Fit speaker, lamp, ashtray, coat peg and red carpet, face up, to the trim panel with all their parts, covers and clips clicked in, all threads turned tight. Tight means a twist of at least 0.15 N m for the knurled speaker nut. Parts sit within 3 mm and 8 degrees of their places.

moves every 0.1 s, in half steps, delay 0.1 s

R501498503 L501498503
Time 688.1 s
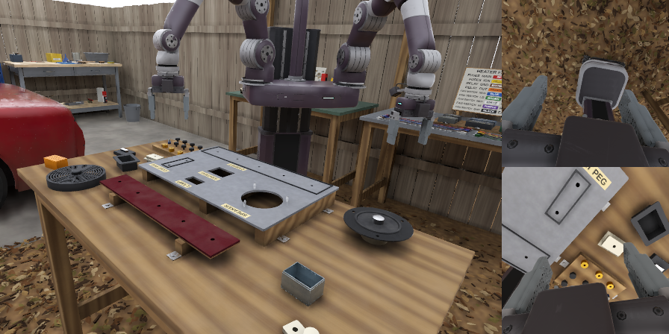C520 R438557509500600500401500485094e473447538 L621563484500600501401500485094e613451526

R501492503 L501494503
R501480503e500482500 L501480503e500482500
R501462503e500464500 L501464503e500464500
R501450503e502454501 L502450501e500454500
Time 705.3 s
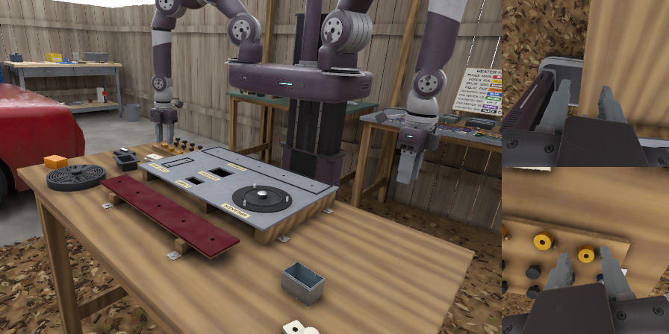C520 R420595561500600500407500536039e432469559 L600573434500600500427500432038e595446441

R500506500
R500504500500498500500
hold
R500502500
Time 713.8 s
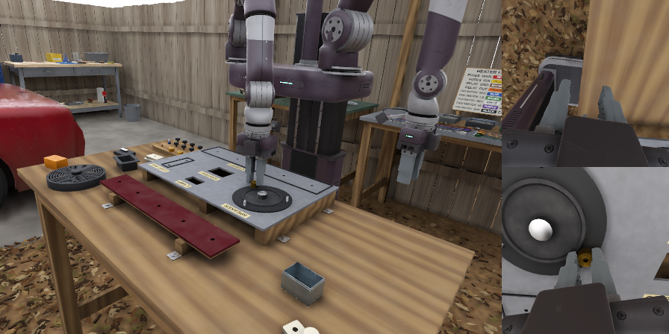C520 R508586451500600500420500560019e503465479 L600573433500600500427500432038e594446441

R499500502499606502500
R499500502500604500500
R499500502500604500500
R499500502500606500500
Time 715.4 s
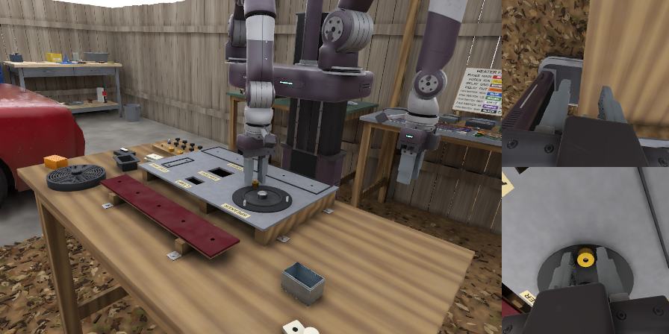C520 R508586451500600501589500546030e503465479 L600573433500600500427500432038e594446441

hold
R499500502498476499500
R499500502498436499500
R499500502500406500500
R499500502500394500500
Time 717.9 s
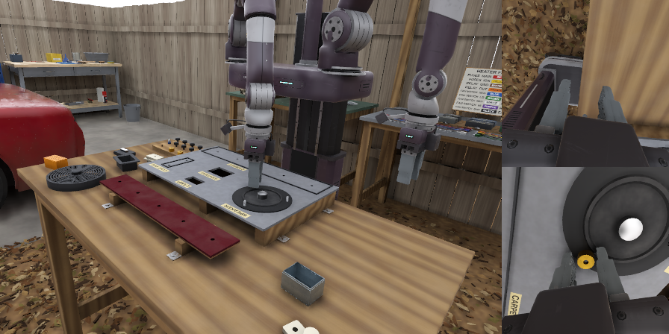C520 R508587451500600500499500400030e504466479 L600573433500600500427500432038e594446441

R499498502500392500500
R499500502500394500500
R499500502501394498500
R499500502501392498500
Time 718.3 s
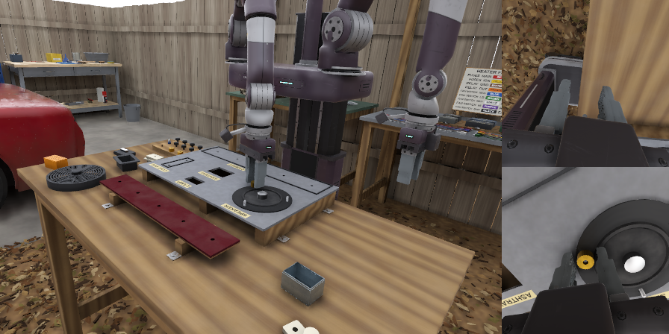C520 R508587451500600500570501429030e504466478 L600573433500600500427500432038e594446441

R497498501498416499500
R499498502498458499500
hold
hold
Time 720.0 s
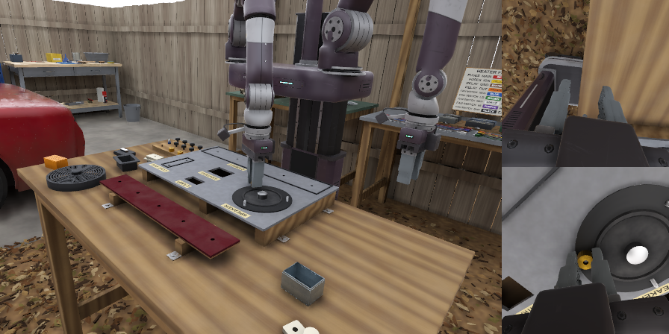C520 R508587451501600500517500401019e503466478 L600573433500600500427500432038e594446441

R499498502500606500500
R499498502500608500500
R499498502500608500500
R499498502500606500500
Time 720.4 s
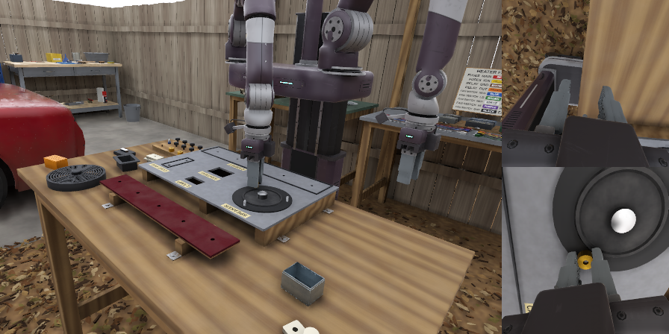C520 R508588451500600500443500418019e503466478 L600573433500600500427500432038e594446441

R499498502500608500500
R499498502500606500500
R499498502500608500500
R499498502500606500500
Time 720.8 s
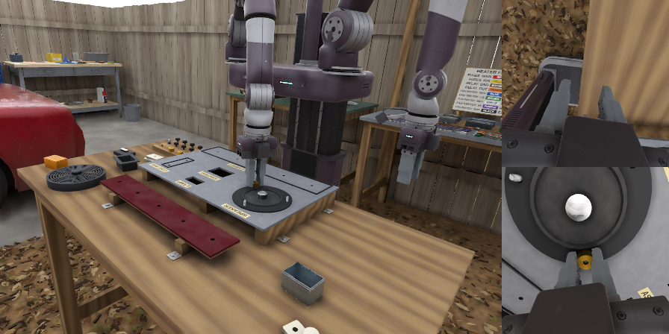C520 R508588451500600500402500482019e504466478 L600573433500600500427500432038e594446441

R499498502500608500500
R499498502500608500500
R499498502500608500500
R499498502500608500500
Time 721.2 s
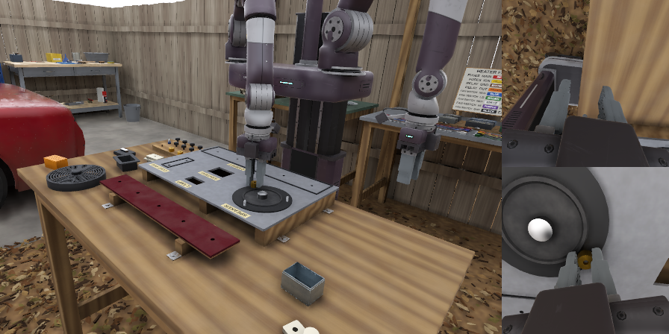C520 R508588451500600500418500558019e504466478 L600573433500600500427500432038e594446441

R499498502500606500500
R499498502500606500500
R499498502500608500500
R499498502500608500500
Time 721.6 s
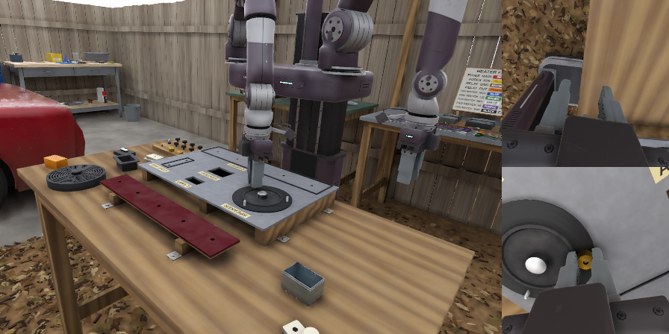C520 R508588451500600500483500598019e504466478 L600573433500600500427500432038e594446441

R499498502500606500500
R499500502500608500500
R499500502500608500500
R499500502500608500500
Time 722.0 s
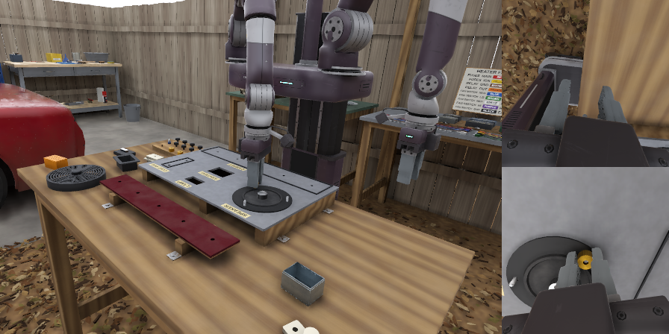C520 R508588451500600500558500582019e504466478 L600573433500600500427500432038e594446441

R499500502500582500500
R499500502500542500500
hold
hold
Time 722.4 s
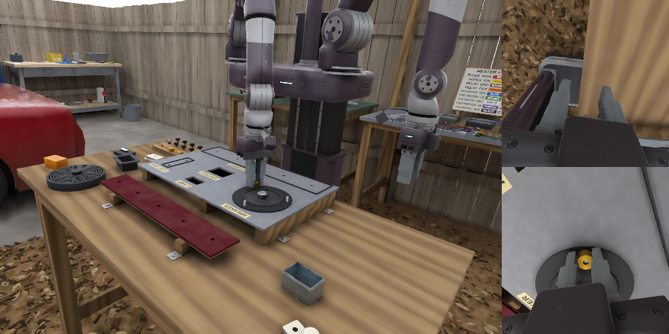C520 R508588451500600500589500546019e503466478 L600573433500600500427500432038e594446441

R499498502500500500511
hold
hold
hold
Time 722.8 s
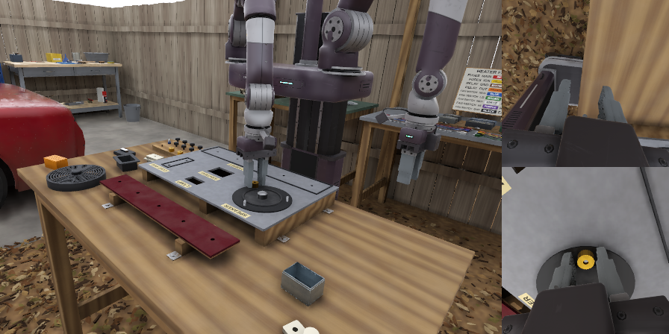C520 R508588451500600500589500546030e504466478 L600573433500600500427500432038e594446441

R499500502500492500500
R499500502500456500500
R499498502500418500500
R499498502500396500500
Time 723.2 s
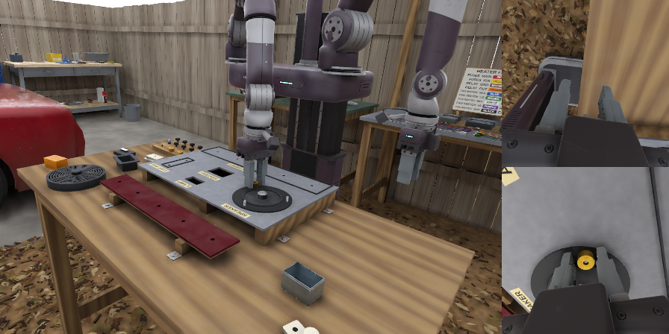C520 R508588451500600500571500570030e504466478 L600573433500600500427500432038e594446441

R499498502500392500500
R499498502500394500500
R499498502501392498500
R499500502501394498500
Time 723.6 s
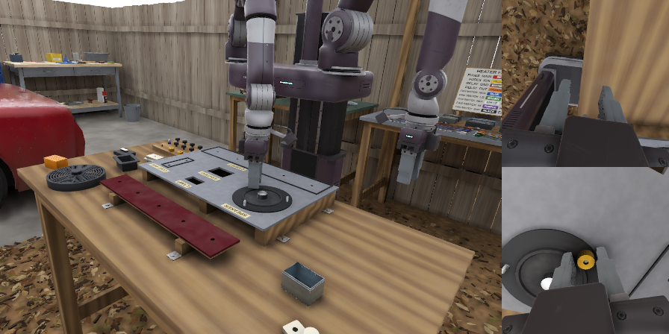C520 R508588451499600500510500599030e504466478 L600573433500600500427500432038e594446441

R499500502500392500500
R499498502500392500500
R499498502500392500500
R499498502500394500500
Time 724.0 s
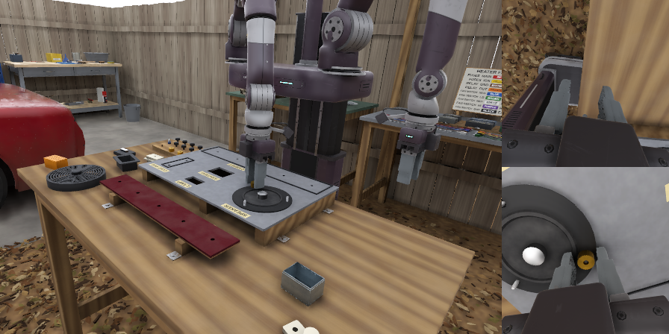C520 R508588451500600500430500571030e504466478 L600573433500600500427500432038e594446441

R499498502500392500500
R499498502501392498500
R499500502501394498500
R499500504500392500500
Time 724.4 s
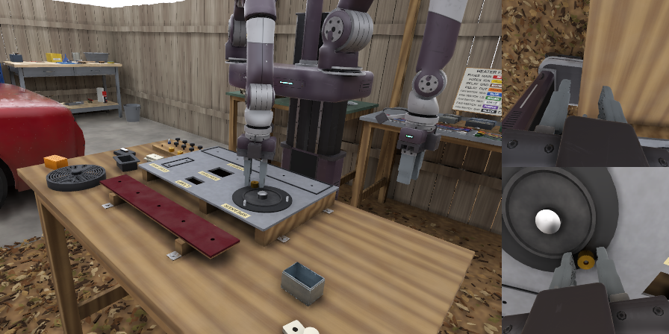C520 R508588451500600500400500501030e504466478 L600573433500600500427500432038e594446441

R499498502500392500500
R499498502500394500500
R499498502500392500500
R499500502500392500500
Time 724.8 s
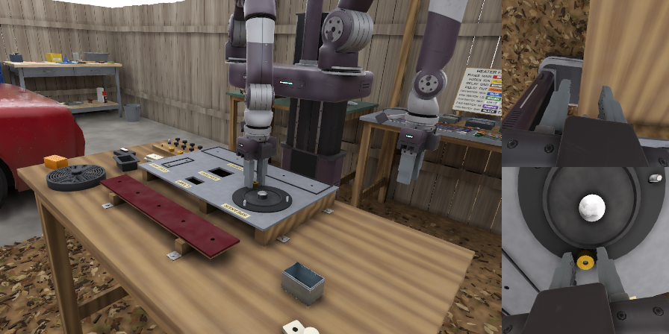C520 R507588451500600500422500437030e504466478 L600573433500600500427500432038e594446441

R499498502500392500500
R499498502500392500500
R499498502500394500500
R499500502500394500500
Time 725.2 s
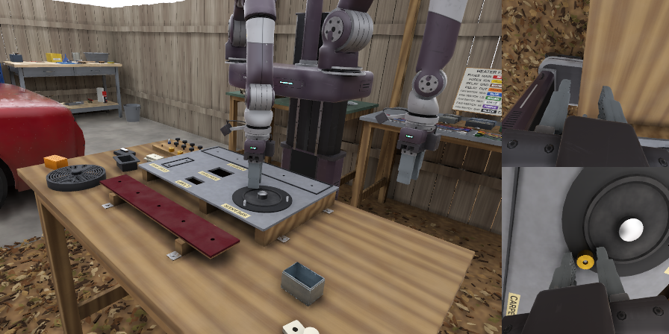C520 R508588451500600500500500400030e504466478 L600573433500600500427500432038e594446441

R499500502500394500500
R499498502500394500500
R499498504501392498500
R499498504501392498500
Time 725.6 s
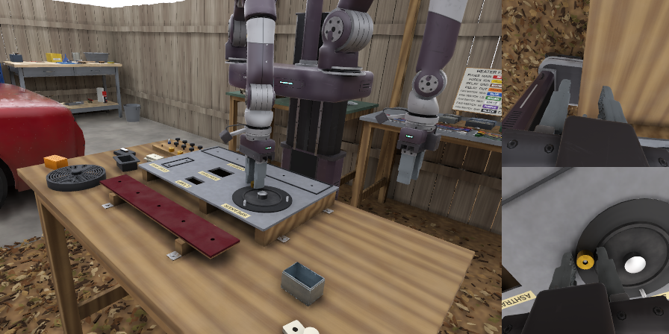C520 R508588451500600501571500429030e504466478 L600573433500600500427500432038e594446441

R499500502498400499500
R501498503498436499500
R501498503
hold
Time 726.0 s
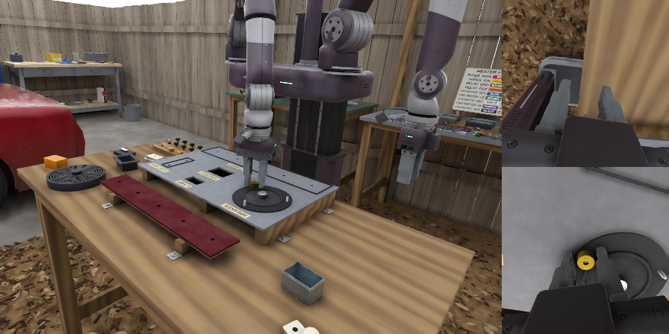C520 R508588451500600500595500470030e504466478 L600573433500600500427500432038e594446441

R499500502500500500500
R499498502500500500471
R499498502
hold
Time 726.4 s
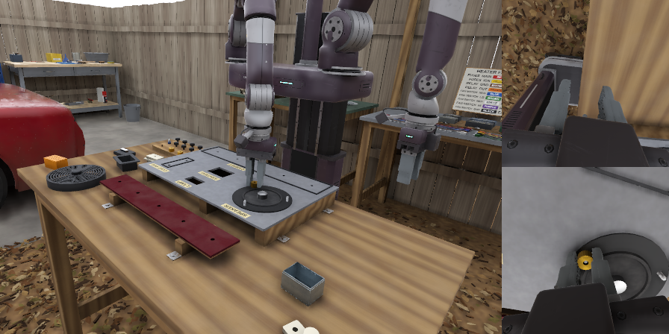C520 R508588451500600500595500470019e504466478 L600573433500600500427500432038e594446441

hold
R499498502500508500500
R499498502500544500500
R499498502500582500500
R499498502500602500500
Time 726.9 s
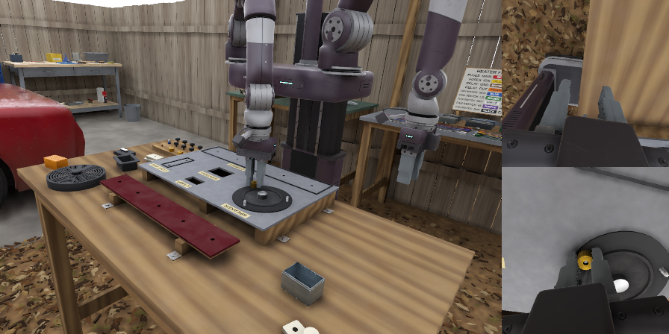C520 R508588451500600500587500451019e504466478 L600573433500600500427500432038e594446441

R499498502500608500500
R499498502500608500500
R499498502500608500500
R499498502499608502500
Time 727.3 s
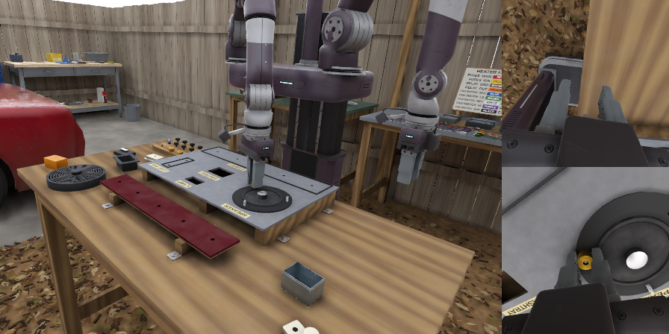C520 R508588451501600500527500404019e503466478 L600573433500600500427500432038e594446441

R499498502500606500500
R499498502500608500500
R499498502500608500500
R499498502500606500500
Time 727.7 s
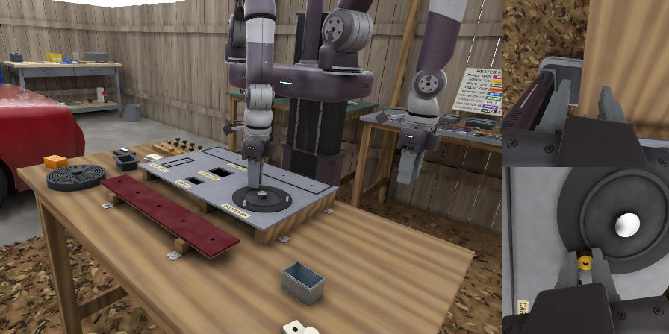C520 R508588451500600500451500413019e504466478 L600573433500600500427500432038e594446441

R499498502500608500500
R499498502500608500500
R499498504500608500500
R499498504500606500500
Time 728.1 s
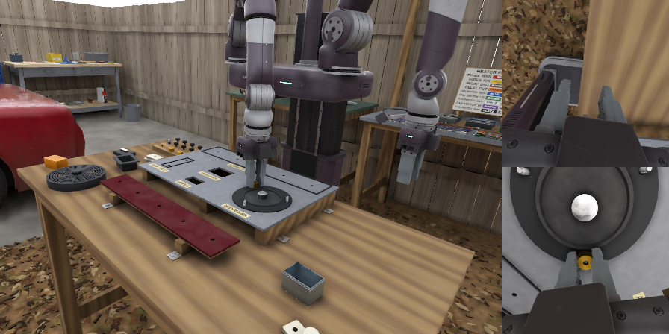C520 R508588451500600500404500474019e504466478 L600573433500600500427500432038e594446441

R499498504500606500500
R499498504500608500500
R499498502500608500500
R499498502500606500500
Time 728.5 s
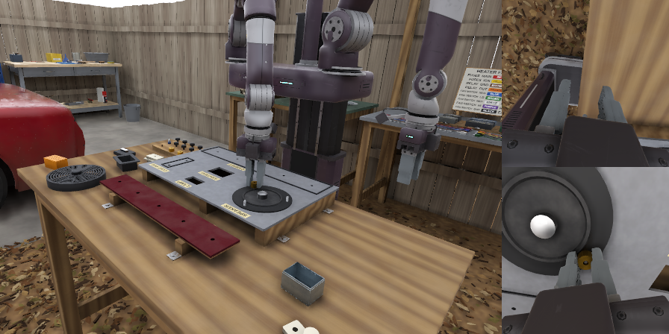C520 R508588451500600500413500550019e504466478 L600573433500600500427500432038e594446441

R499498502500606500500
R499498502500608500500
R499498502500608500500
R501498503500608500500
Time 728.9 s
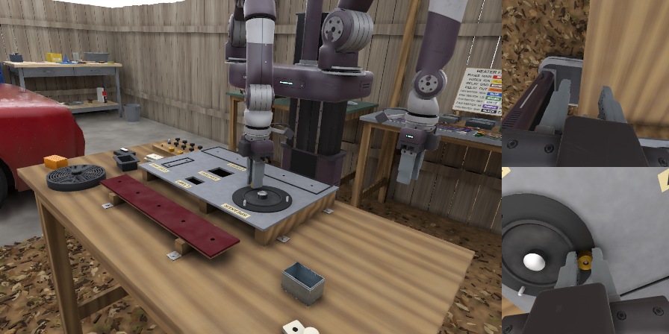C520 R507588451500600500474500596019e503466478 L600573433500600500427500432038e594446441

R501498503500606500500
R499498502500608500500
R499498502500606500500
R499498502500608500500
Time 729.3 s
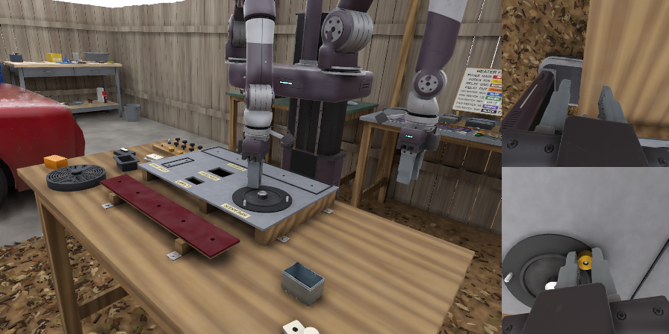C520 R507588451500600500550500587019e503466478 L600573433500600500427500432038e594446441

R499498502500600500500
R499498502500564500500
R499498502500524500500
hold
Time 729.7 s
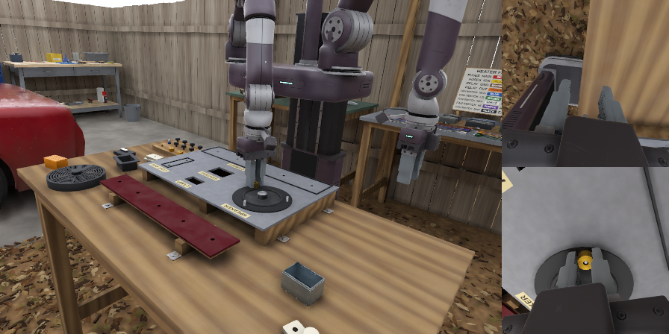C520 R508588451500600500589500546019e503466478 L600573433500600500427500432038e594446441

hold
R499498502500500500511
hold
hold
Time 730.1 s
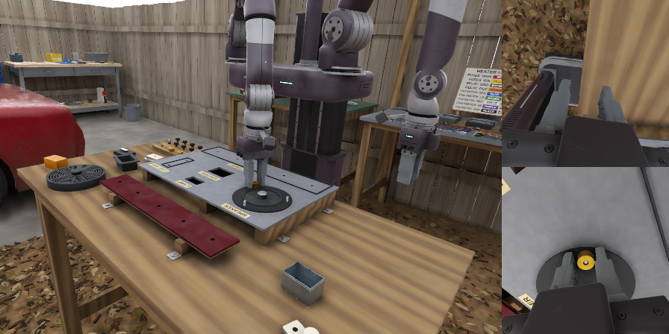C520 R508588451500600500589500546030e503466478 L600573433500600500427500432038e594446441

hold
R499500502500492500500
R499500502500456500500
R499498502500418500500
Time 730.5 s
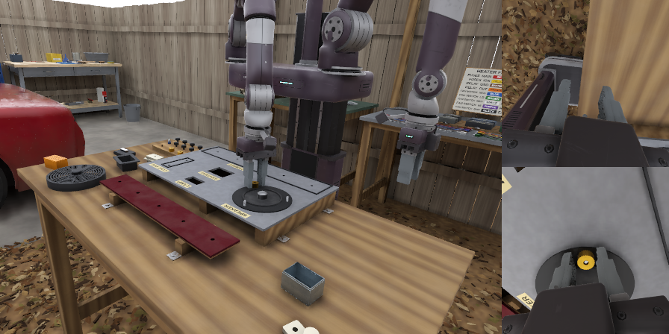C520 R507588451500600500586500551030e504466478 L600573433500600500427500432038e594446441

R499498502500396500500
R499498502500394500500
R499500502500392500500
R499498502500392500500
